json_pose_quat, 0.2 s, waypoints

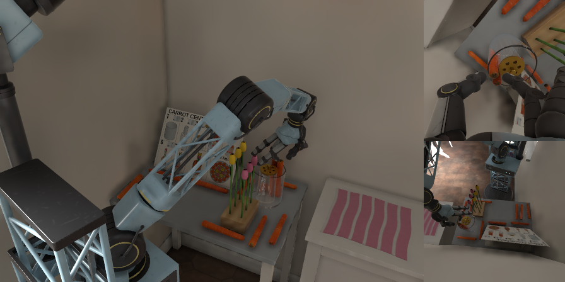R 849 -33 965, 6 20 -98, -88 47 4, 33, tips 0 -29 176, 30 125 157, 0 27 178, -30 124 157. Base. Camera -316 -678 1806, 64 57 -51, 68 -74 2
{"arm": {"position": [0.849, -0.033, 0.965], "rotation": [0.075, -0.510, 0.854, 0.070], "gripper": 0.033, "thumb": [0.000, -0.029, 0.176], "index": [0.030, 0.125, 0.157], "middle": [0.000, 0.027, 0.178], "ring": [-0.030, 0.124, 0.157]}, "base": [0.000, 0.000, 0.000]}

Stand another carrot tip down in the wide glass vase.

{"arm": {"position": [0.838, -0.085, 0.978], "rotation": [0.077, -0.211, 0.974, 0.039], "middle": [0.000, 0.028, 0.178], "ring": [-0.030, 0.124, 0.158]}}
